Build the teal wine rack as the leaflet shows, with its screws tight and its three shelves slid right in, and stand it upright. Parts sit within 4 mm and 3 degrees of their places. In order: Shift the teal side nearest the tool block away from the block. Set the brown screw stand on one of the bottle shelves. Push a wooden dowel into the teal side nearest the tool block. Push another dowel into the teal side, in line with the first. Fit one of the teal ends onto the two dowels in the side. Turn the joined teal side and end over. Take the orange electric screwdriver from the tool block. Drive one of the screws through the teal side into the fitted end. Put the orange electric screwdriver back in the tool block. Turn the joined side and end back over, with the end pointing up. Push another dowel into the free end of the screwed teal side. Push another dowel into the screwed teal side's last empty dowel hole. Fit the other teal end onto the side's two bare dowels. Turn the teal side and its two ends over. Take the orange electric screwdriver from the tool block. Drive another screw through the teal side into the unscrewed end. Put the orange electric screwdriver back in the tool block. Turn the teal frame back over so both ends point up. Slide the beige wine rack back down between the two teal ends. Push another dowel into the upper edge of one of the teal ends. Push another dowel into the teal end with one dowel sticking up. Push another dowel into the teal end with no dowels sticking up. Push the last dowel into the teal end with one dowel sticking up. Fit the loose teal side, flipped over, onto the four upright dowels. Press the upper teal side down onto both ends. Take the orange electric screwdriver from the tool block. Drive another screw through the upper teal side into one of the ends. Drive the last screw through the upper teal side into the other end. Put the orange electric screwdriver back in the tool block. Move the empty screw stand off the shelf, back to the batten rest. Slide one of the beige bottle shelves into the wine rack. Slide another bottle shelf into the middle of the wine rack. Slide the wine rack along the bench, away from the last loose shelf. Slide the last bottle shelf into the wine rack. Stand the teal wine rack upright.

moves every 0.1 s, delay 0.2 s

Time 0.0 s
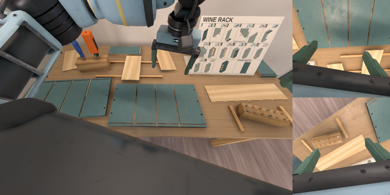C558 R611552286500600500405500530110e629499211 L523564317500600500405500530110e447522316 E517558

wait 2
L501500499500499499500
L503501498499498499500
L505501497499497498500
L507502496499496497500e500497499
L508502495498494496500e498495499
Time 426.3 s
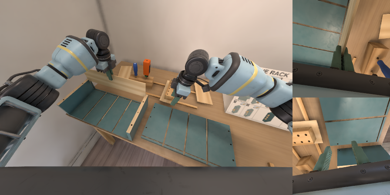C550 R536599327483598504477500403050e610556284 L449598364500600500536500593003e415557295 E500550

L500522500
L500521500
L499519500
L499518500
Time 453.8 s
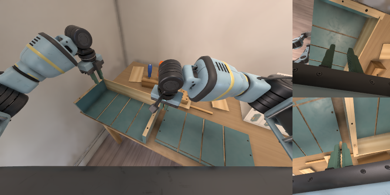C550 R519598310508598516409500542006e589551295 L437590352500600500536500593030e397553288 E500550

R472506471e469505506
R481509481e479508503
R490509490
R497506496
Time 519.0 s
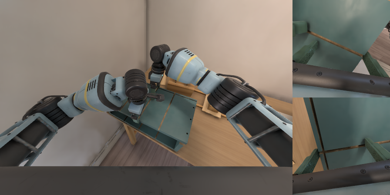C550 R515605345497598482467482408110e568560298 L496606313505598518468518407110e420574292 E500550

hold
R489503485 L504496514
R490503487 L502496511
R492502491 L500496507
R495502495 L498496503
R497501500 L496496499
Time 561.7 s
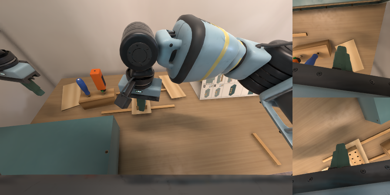C550 R498575297500600500402500518000e575533296 L394575314500600500402500518000e363542250 E500550

hold
hold
hold
hold
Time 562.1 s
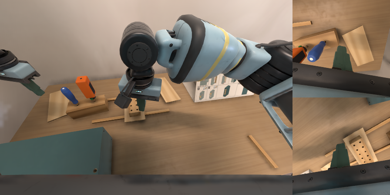C550 R498575297500600500402500518000e574533295 L394575314500600500402500518000e362542247 E500550

hold
hold
hold
L500497500500500500518
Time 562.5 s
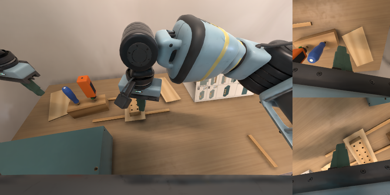C550 R498575297500600500402500518000e574533296 L394575315500600500402500518000e362542248 E500550

L500493500500500500540
L500487500
L500483500500500500540
L501480500500500500531
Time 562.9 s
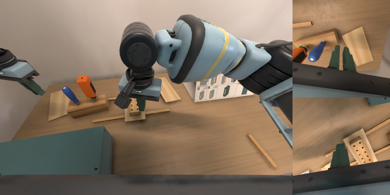C550 R498575297500600500402500518000e574533296 L394573314500600500402500518024e362541248 E500550

L502480500500500500519
L507482503500498500500e504491508
L516485507500495500500e506487512
L530491513500491500500e511485520
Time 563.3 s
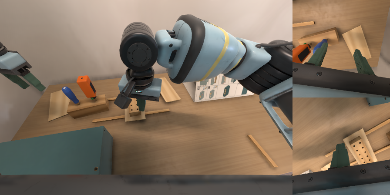C550 R498575297500600500402500518000e574533296 L395565315500600500402500518064e363539251 E500550

Re501500500 L541497518500487500500e517484526
L547499520500486500500e522484531
L549500520500485500500e524488531
L548500520500486500500e527491532
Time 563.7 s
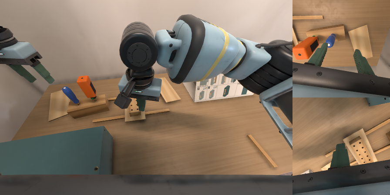C550 R498575297500600500402500518000e574533296 L408562321500600500400500503064e370532261 E500550

L544500519500487500500e526486526
L533500514500490500500
L521500508501493499500
L510500504
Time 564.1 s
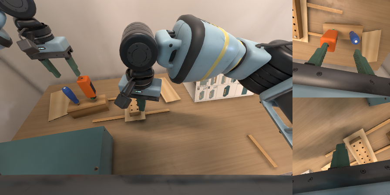C550 R498575297500600500402500518000e574533296 L428561329499600500401499483064e381527273 E500550

hold
hold
hold
hold
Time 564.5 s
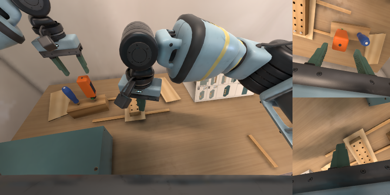C550 R498575297500600500402500518000e574533296 L432561330500600500402500479064e382527274 E500550

hold
L499500499
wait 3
L501506501
L502513501
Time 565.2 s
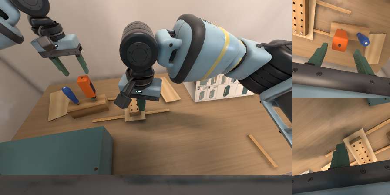C550 R498575297500600500402500518000e574533296 L432561330500600500402500479064e382527274 E500550

L502522501
L502528502500501500500
L501531501
L500529500e498509500
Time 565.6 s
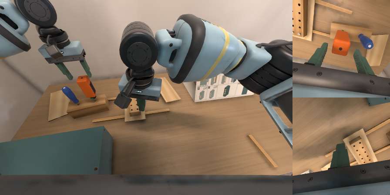C550 R498575297500600500402500518000e574533296 L433570331500600500402500479064e382531274 E500550

L499527500
L500525500500500500500
L500520500
L500512500
